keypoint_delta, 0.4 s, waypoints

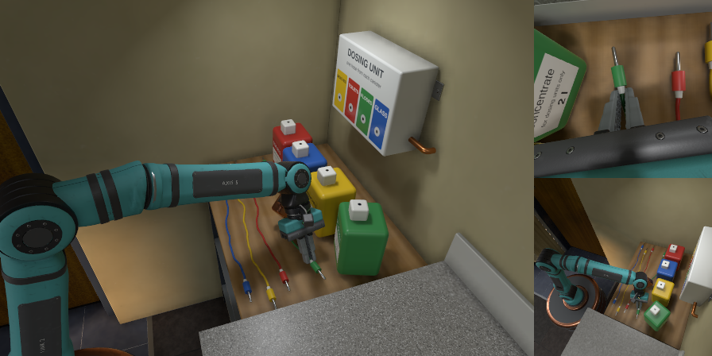R 98 759 627, 22 88 -42, -88 0 -47, 8. Camera 1630, -1 61 79, 100 2 0

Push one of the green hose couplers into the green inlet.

R475365527524502537549502530
